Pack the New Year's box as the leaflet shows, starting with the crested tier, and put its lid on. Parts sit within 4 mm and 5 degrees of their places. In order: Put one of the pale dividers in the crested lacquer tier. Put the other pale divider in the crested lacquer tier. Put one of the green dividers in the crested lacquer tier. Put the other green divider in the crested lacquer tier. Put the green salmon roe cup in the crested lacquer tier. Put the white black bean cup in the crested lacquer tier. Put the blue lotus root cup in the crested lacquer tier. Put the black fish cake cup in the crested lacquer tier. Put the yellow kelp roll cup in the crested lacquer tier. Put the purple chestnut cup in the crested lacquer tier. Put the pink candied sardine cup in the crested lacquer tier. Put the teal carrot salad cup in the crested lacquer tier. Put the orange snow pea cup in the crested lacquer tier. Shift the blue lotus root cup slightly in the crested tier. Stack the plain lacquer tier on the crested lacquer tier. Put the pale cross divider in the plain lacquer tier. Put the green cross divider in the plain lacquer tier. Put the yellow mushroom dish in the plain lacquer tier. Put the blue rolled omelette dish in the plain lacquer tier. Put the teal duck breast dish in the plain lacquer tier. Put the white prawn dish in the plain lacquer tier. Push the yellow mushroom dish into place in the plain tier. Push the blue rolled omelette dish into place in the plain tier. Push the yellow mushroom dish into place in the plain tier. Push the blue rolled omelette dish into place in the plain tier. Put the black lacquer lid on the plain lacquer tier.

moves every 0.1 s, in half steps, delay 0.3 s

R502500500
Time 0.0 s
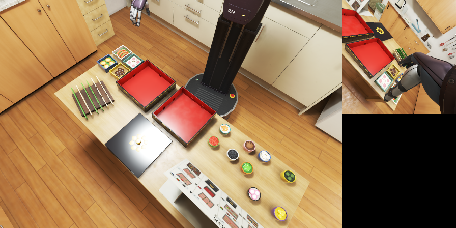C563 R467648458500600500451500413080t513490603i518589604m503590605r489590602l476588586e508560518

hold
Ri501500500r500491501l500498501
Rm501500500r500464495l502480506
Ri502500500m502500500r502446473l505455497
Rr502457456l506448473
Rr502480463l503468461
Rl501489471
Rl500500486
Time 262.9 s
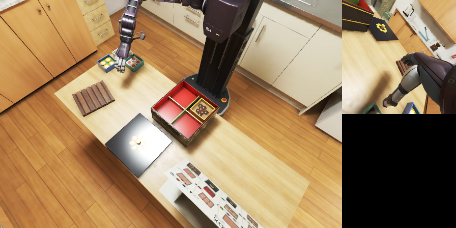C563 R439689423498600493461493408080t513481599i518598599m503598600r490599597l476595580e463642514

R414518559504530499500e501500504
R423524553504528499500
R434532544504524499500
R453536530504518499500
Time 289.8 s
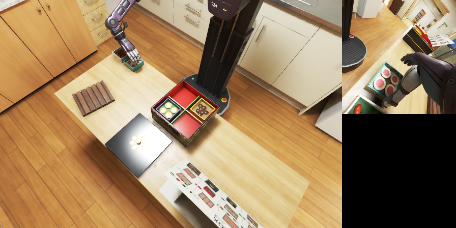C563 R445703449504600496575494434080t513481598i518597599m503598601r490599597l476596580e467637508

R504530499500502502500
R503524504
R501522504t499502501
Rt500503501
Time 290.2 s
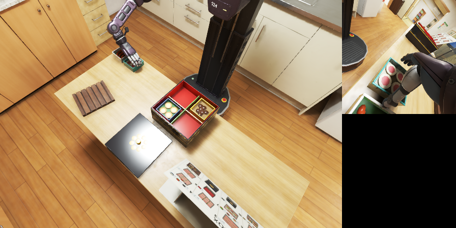C563 R446710449503600497575495434080t514479598i518597599m503598601r490599597l476595580e468640505

hold
Rt499504502
R501510504
R500494502497498495500t499504502e497492505
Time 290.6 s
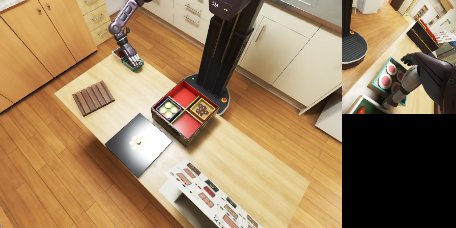C563 R446710449500600498574499433080t513479598i518597599m503598601r490599597l476595580e468640505

R502472500t500505502
R504448497498500498500
R506448499t500499500
R504470499497500495500t500498499
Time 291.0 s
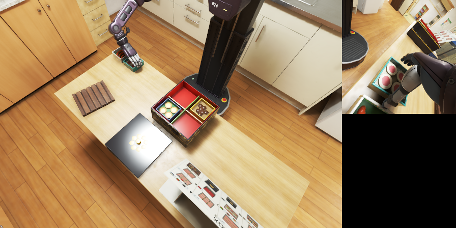C563 R445710449501600499575499434080t512481599i518597599m503598601r490599597l476595580e467638507

R502490500496498493500
hold
hold
hold
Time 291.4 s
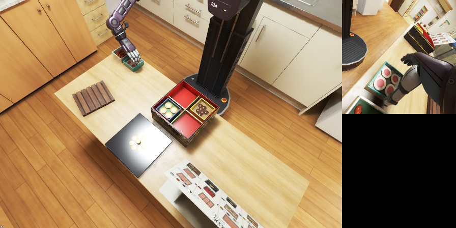C563 R446702449503600497575496434080t512482599i518597599m503598601r490599597l476596580e466635509

hold
hold
R500512500
R500526502
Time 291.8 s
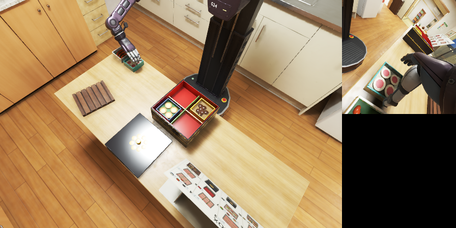C563 R446702449504600496575495434080t513481599i518597599m503598601r490599597l476596580e466635509

R502536502
R504540501
R502538500
R502530500
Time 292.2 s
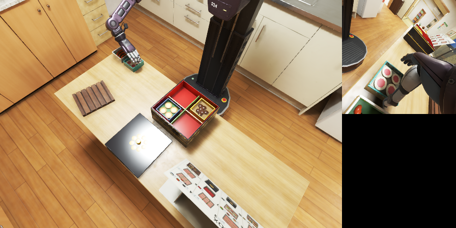C563 R446705449504600497575495434080t513481599i518597599m503598601r490599597l476595580e467638507

R503526504
hold
hold
Rt500503501
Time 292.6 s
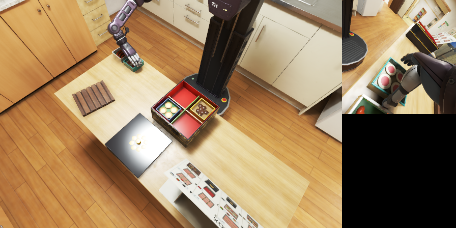C563 R446710449502600497575497434080t513479598i518597599m503598601r490599597l476595580e468640505

R499520504496500493500
Rt500504501
hold
R501514504t500506503i500499501m500498501r500497502l500498502
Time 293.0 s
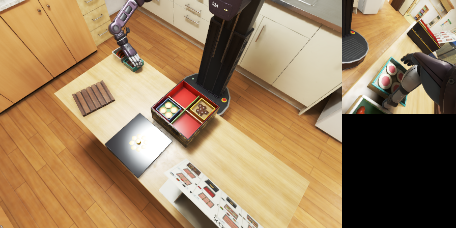C563 R446710449500600498575499434080t513479598i518597599m503598601r490599597l476596580e468640505

R502508502t500516506i499492503m500495502
R502500500t501531507i499484505m500490502
R504494497t502542506i499480505m500488502
R507496494t502538505m500492501r499497501l500498501
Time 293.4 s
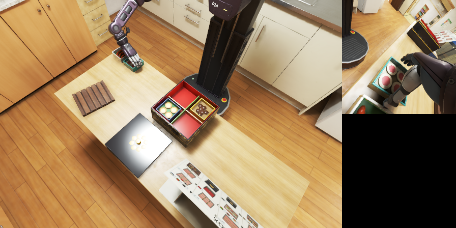C563 R446710449500600498575499433080t512480598i518595601m503596602r490597598l476594581e467639506

R507508496t502488497i501512497m500506500r499500500l500499500
R507516496t500472494m500509499
R505516497t499470493i501514496l500501499
R504514499t499490496
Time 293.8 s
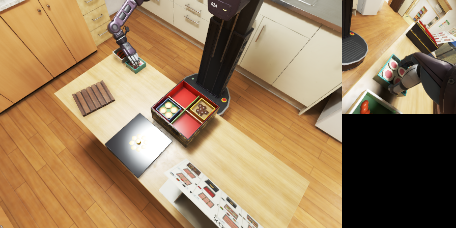C563 R446710449503600497575496434062t514510605i517581605m504587603r489594599l476592583e467640506

hold
Rt501500500m500501500
Rt500501501
hold
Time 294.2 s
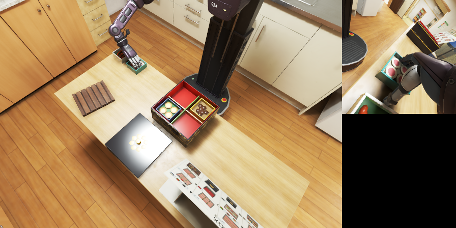C563 R446713449504600497575495434080t513483600i518595601m503594602r489596599l476593582e468642504

R502496500
R502480500e495484507
R504462499e491474516
R511446494e489468525
R518440488500502500500
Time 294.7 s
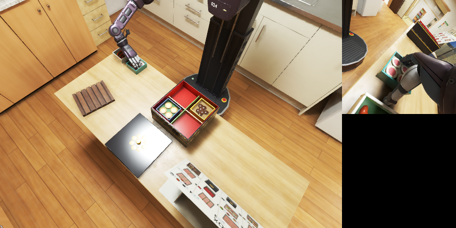C563 R446712449504600497575495434080t513484600i518595601m503595602r489596599l476593582e468640505

R523460481
R523486481500502498500
R516500487
hold
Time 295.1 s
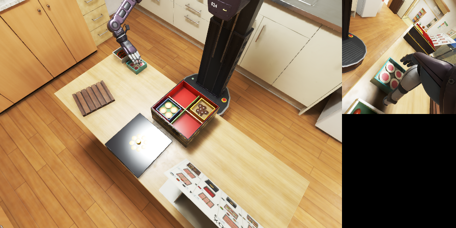C563 R448702447503600497574495433080t513484600i518595601m503595602r489596599l476593582e466634509

R504500499
hold
hold
R502512500
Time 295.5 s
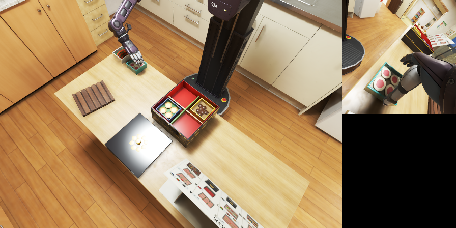C563 R451702445505600496574494433080t513484600i518595601m503595602r489596599l476593582e466635509

R502526500500502502500
R502538500
R502542500
R502538500
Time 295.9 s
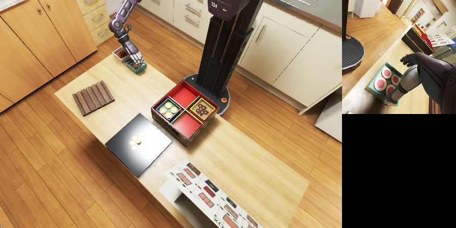C563 R451704445504600496573494432080t513484600i518595601m503595602r489596599l476593582e466636508

R502530500
R502516500
hold
R502500502
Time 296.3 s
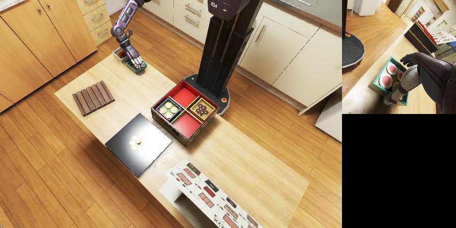C563 R451712445504600496573495432080t513484600i518595601m503595602r489596599l476593582e468641505

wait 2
Rt500506503i500495503m500495503r500495503l500495504
hold
Rt500506502i500494503m500494502r500495502
Rt500501501i500498501m500494501r500494501l500497502
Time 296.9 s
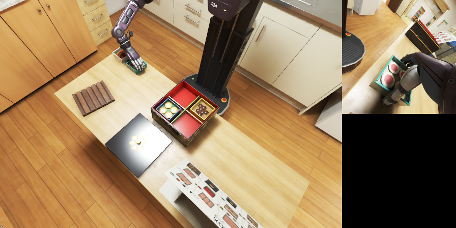C563 R451713445504600497573495432080t513485601i518594602m503594603r489595600l476592583e468641505

Rm500494500r500495500l500497502
Rt500505502i500495502m499500500r500495500l500496502
R502500500t500517504i499492503m500500501r500499500
Rt500525505i499488504m500498501r500498501
R504490499t500526505i500487504m500494501r501496501
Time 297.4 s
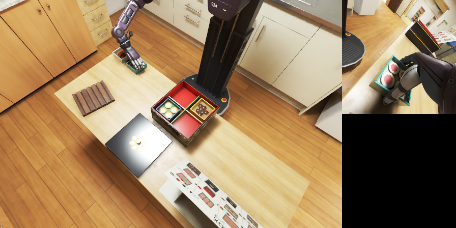C563 R451713445504600496573495432080t513484601i518592603m503588605r489588602l476586587e468641505

R505470497t500523504i500486504
R517448484m500493500
R538432466e489464515
R556432446e488466502
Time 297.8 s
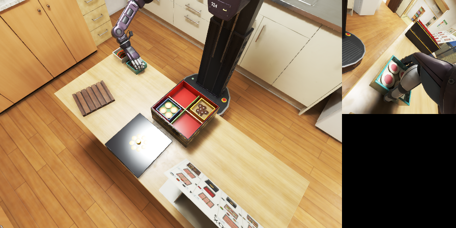C563 R451712445504600497573495432080t513489603i518591603m503589606r489589602l476584588e468640506

R570442433e491478487
R578450425e495488476
R580454424e495490466
R582456422e497492456
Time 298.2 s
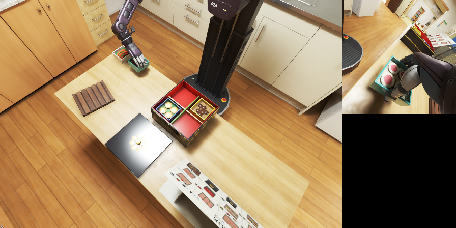C563 R459699437503600497573495432080t513489603i518591604m503589605r489589601l476584588e465634507

R580458424e498490449
R580458424e500490443
R580458424t499522504i500488504r500494502e502486440
R580456424e506486431
